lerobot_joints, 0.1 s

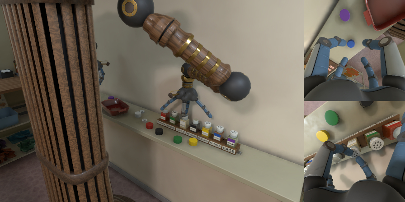R joints 67 56 -112 118 50 -89 38, 508 -226 974, 0 0 -100, 94 34 0, 18, tips 0 -19 163, 145 0 158, 0 19 163, -146 0 157. L joints -75 -55 81 115 54 -97 100, 441 560 1035, 1 0 -100, 0 -100 0, 75, tips 0 47 179, 47 0 179, 0 -47 179, -47 0 179. Torso joints 575. Base. Camera -485 -783 1531, 71 59 -39, 64 -77 1
{"right_j1.pos": 67.0, "right_j2.pos": 56.3, "right_j3.pos": -112.1, "right_j4.pos": 117.7, "right_j5.pos": 50.3, "right_j6.pos": -88.6, "right_j7.pos": 38.0, "right_grip.pos": 9, "right_thumb_x.pos": 0.0, "right_thumb_y.pos": -18.6, "right_thumb_z.pos": 162.7, "right_index_x.pos": 145.4, "right_index_y.pos": 0.3, "right_index_z.pos": 157.5, "right_middle_x.pos": 0.0, "right_middle_y.pos": 19.4, "right_middle_z.pos": 163.1, "right_ring_x.pos": -145.6, "right_ring_y.pos": 0.0, "right_ring_z.pos": 157.5, "left_j1.pos": -74.8, "left_j2.pos": -54.7, "left_j3.pos": 81.1, "left_j4.pos": 115.2, "left_j5.pos": 54.5, "left_j6.pos": -97.1, "left_j7.pos": 100.3, "left_grip.pos": 38, "left_thumb_x.pos": 0.0, "left_thumb_y.pos": 47.1, "left_thumb_z.pos": 179.1, "left_index_x.pos": 47.1, "left_index_y.pos": 0.0, "left_index_z.pos": 179.1, "left_middle_x.pos": 0.0, "left_middle_y.pos": -47.3, "left_middle_z.pos": 179.1, "left_ring_x.pos": -47.1, "left_ring_y.pos": 0.0, "left_ring_z.pos": 179.1, "t1.pos": 574.8, "forward.pos": 0.0, "left.pos": 0.0, "turn_left.pos": 0.0}

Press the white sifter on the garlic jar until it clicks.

{"right_j1.pos": 67.1, "right_j2.pos": 56.3, "right_j3.pos": -112.1, "right_j4.pos": 117.7, "right_j5.pos": 50.3, "right_j6.pos": -88.6, "right_j7.pos": 37.9, "right_grip.pos": 5, "right_thumb_x.pos": 0.0, "right_thumb_y.pos": -13.6, "right_thumb_z.pos": 162.8, "right_index_x.pos": 145.5, "right_index_y.pos": 0.4, "right_index_z.pos": 157.4, "right_middle_x.pos": 0.0, "right_middle_y.pos": 14.4, "right_middle_z.pos": 163.1, "right_ring_x.pos": -145.6, "right_ring_y.pos": 0.0, "right_ring_z.pos": 157.7, "left_j1.pos": -74.8, "left_j2.pos": -54.7, "left_j3.pos": 81.1, "left_j4.pos": 115.2, "left_j5.pos": 54.5, "left_j6.pos": -97.1, "left_j7.pos": 100.3, "left_grip.pos": 38, "left_thumb_x.pos": 0.0, "left_thumb_y.pos": 47.2, "left_thumb_z.pos": 179.1, "left_index_x.pos": 47.2, "left_index_y.pos": 0.0, "left_index_z.pos": 179.0, "left_middle_x.pos": 0.0, "left_middle_y.pos": -47.4, "left_middle_z.pos": 179.1, "left_ring_x.pos": -47.2, "left_ring_y.pos": 0.0, "left_ring_z.pos": 179.0, "t1.pos": 574.8, "forward.pos": 0.0, "left.pos": -0.1, "turn_left.pos": 0.0}
